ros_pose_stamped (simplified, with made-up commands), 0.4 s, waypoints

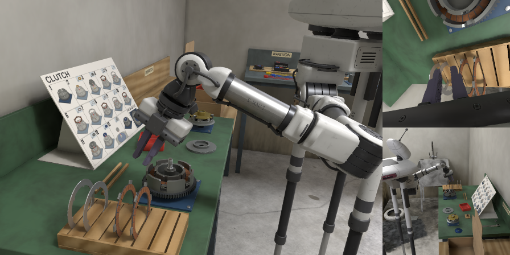R 796 95 117, 41 -19 -89, -64 63 -43, 17. Base. Camera 954 712 424, -38 -86 -35, -92 38 6
pose: {position: {x: 0.7956, y: 0.0947, z: 0.1168}, orientation: {x: -0.390, y: 0.891, z: -0.175, w: 0.152}}
gripper: {position: 0.0169}
base: {forward: 0.0000, left: 0.0000, turn_left: 0.000}

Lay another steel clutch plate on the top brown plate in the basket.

pose: {position: {x: 0.8760, y: 0.0968, z: 0.1134}, orientation: {x: -0.462, y: 0.873, z: 0.053, w: 0.147}}
gripper: {position: 0.0219}
base: {forward: 0.0000, left: 0.0001, turn_left: 0.000}
